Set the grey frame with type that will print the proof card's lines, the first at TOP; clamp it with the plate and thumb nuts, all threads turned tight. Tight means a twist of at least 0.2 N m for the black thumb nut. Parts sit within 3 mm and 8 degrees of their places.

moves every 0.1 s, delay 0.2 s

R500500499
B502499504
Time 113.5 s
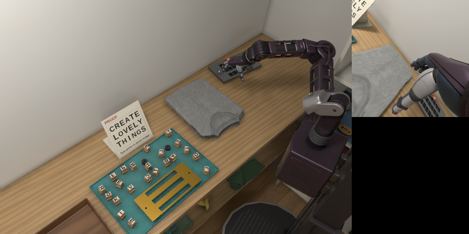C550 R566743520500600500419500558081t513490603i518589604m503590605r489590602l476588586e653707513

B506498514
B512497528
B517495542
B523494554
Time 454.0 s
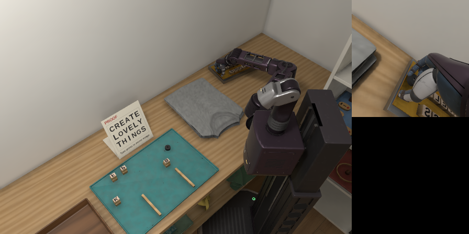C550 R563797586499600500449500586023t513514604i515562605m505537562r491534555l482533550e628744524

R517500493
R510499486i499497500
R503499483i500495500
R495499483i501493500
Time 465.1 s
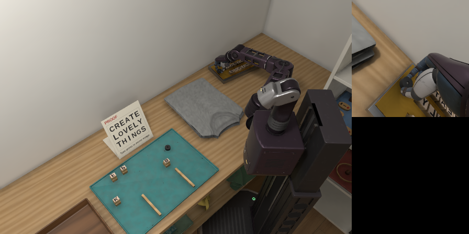C550 R563798591500600501433500574011t511521604i513552606m505537561r492534554l482533548e625743526

R501500499500522500500i507464477m500500497r500500498l501500498
R501500499500521499500
R502500499500521499500t515539480m500500497r500500498l500500498e494503503
R502500500500521500500
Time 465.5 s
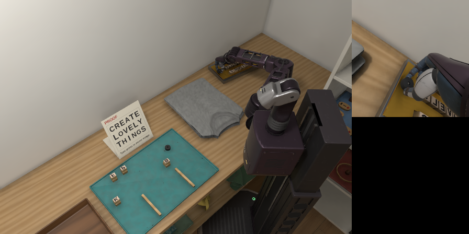C550 R563798591500600501456499590009t505522604i514552605m505537557r492533552l483533546e625742527

R502499499500518500500t519539480m500500498r500500498l500500498
R502499499500513499500
R502499499500509499500
R502499499500508499500t520540479i507465478m500501499r500501499l500501499
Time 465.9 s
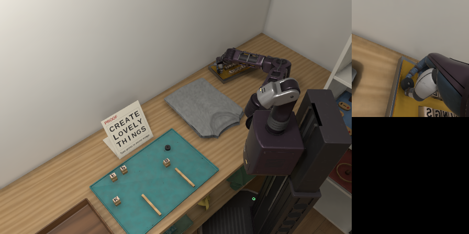C550 R563798591500600501480499598009t503523603i515551605m505537554r492533550l482533544e623742528

R502499499500508500500
R502499499500508500500
R502499498500508500500t520540478m500500499r499501499l500501500
R502499498500508499500
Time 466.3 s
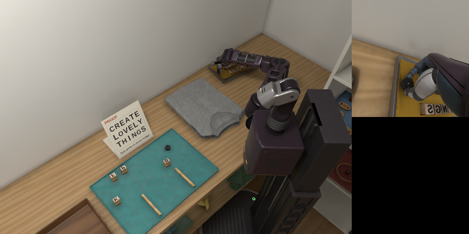C550 R563798591500600501490499600010t505522603i515551605m505538553r492534548l482534543e621742529

R502499498499508499500
R502499498499508499500
R502500498500508500500
R502500498500508500500
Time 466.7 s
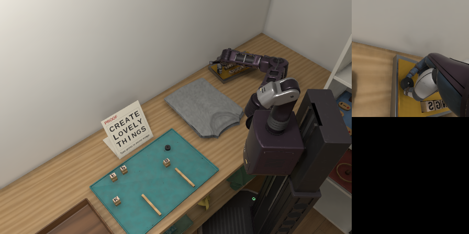C550 R563798591500600501499499600010t505523603i514552605m505538552r491535548l482535543e620742529

R500499499500498500500
hold
hold
hold
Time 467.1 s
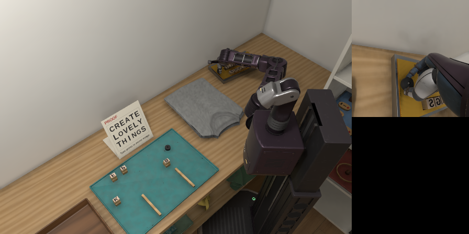C550 R563798591500600501505499600010t505523603i514552605m505538552r491535548l482535543e619742530

hold
Rt513524492i503478491r500501500
Rt501502500i500498500r500500499
Rt500498500i500502500r500499500
Rt501496500i501504500r500499500
Rt503492500i500509500m500500502r500500501l500500501
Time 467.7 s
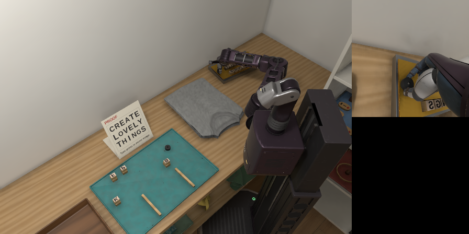C550 R563798591500600501501499600011t505521604i513553606m505538552r491535547l482535543e619742530

Rt506489500i499513499m500500505r500498502
Rt505494500i498513499m500500506r500499505l500498504
Rt504498500i499506499m500500505r500500504l500499503
Rt502502500i499500500m500500504r500500503l501498503
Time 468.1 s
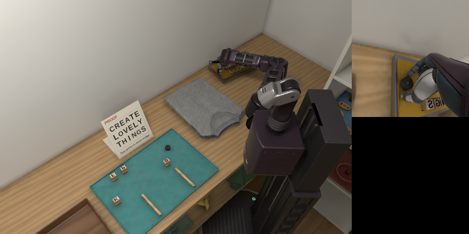C550 R564798591500600501502499600023t508514604i514561606m505537554r491534548l482535544e619742530

Rt502502501m500499504r500500502l501499503
R499497499i500498501r500500502
R499493499
R500487498i500499500r500500501l500500501
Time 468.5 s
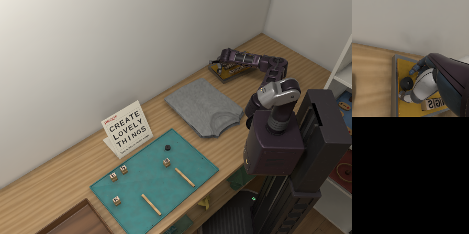C550 R564798591500600501502499600026t512513604i512566605m505537561r492533553l482533548e619742530

R500482498r500500501
R498479497500499500500l500500501e502489500
R495480495500497500500e499485502
R489484489500494500500e499481502
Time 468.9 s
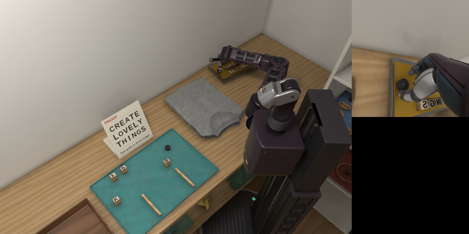C550 R564793591500600501502499600025t513513605i512565605m505536562r492533555l482532550e620741529

R481490481500490500500e497487502
R472494472500486500500
R463495464500481500500
R457495458500478500500
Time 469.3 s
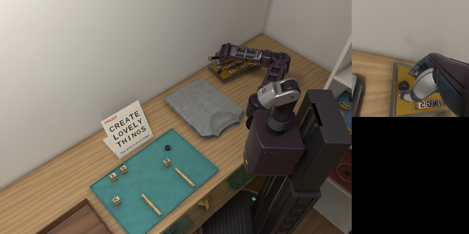C550 R559787586500600501493499600025t513513605i512565605m505536562r492533555l482533550e620735530

R454494455500476500500
R455494455499476500500
R455495456499476500500
R454495458499476500500
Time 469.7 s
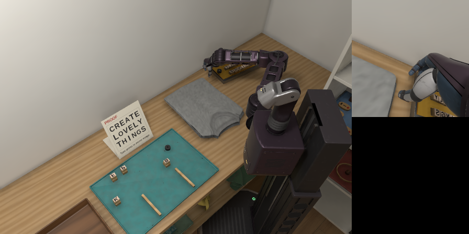C550 R542785571500600501464499593025t513513605i512565605m505536562r492533555l482533550e617734531

R453494458500475500500e473502510
R453494458500475500500e471503508
R454494459500475500500e469503508
R455494459499475500500
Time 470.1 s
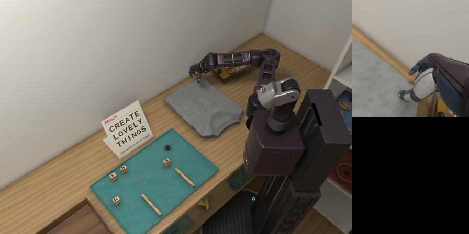C550 R524784555500600501436500577025t513513605i512565605m505536562r492533555l482533550e609733534

R455494459499474500500
R459494461500475500500
R468495466500479500500
R478496472500484501500
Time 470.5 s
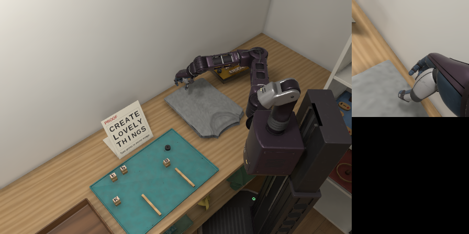C550 R509782541501600500416501554025t513513605i512565605m505536562r492533555l482533550e596734538

R488497480500490501500
R494498487500494500500
R498499493
hold
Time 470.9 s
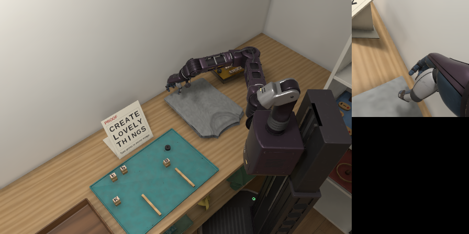C550 R499780530500600501406500533025t513513605i512565605m505536562r492533555l482533550e587734538

hold
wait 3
R501500500
hold
hold
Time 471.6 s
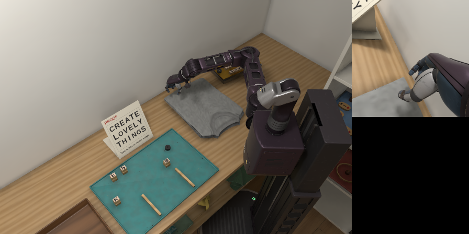C550 R498780529501600500405500532025t513513605i512565605m505536562r492533555l482533550e586734538

hold
B499499500
B494494500
B483484500
B472474500
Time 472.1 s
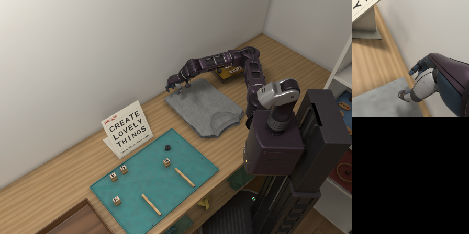C550 R499780529501600501405500532025t513513605i512565605m505536562r492533555l482533550e587734538

R505499502499500501500 B465469500
B466470499
B475477500
B488488500
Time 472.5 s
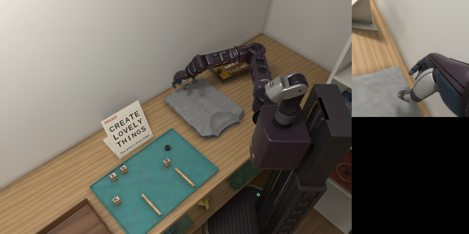C550 R507780536501600501405501532025t513513605i512565605m505536562r492533555l482533550e597734547

hold
hold
hold
hold
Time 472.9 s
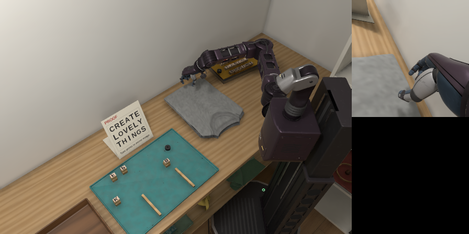C550 R516780544500600500405500532025t513513605i512565605m505536562r492533555l482533550e604734553

hold
hold
hold
R497501495t500499500i500501500
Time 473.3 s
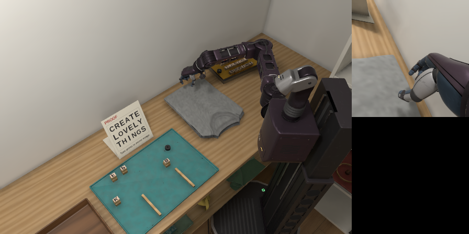C550 R516780544500600500405500532025t513513605i512565605m505536562r492533555l482533550e604734553

R493502489500499500500
R486505479500497500500
R479508470500496500500i500501500
R472511456500494500500
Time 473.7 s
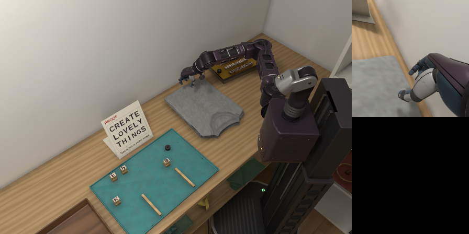C550 R515781543500600500405500531026t513513605i512566605m505536562r492533555l482533550e603734553

R468513445501493500500
R469515437501492500500
R472514435500492500500
R476511433500492500500e447504481
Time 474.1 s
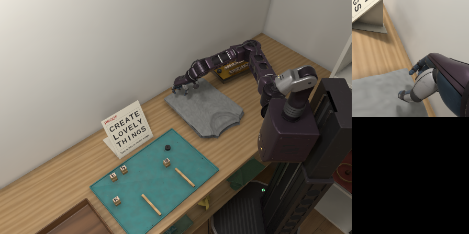C550 R507784531500600500403500526026t512513605i512567605m505536562r492533555l482533550e588735552

R480506431500492501500
R484502430500492501500
R489501430500492501500
R493505429500492500500
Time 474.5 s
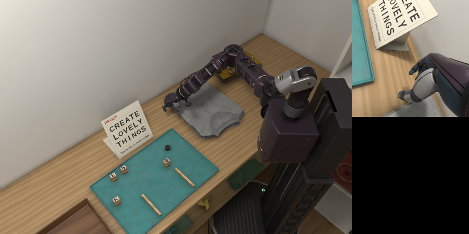C550 R495789502501600501401500514026t512513605i512567605m505536562r492533555l482533550e567737545

R497510432500493500500e459507465
R501517443500494500500e466505467
R502521458500495501500e477503476
R503520474e486507483
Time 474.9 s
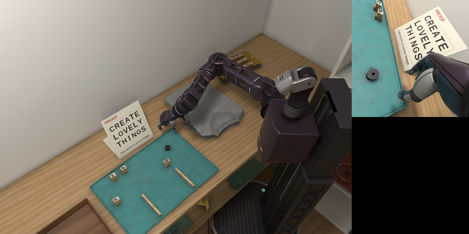C550 R491792475501600501400501504026t512513605i512567605m505536562r492533555l482533550e549740533

R502515485499498500500e493506491
hold
R501502498
hold
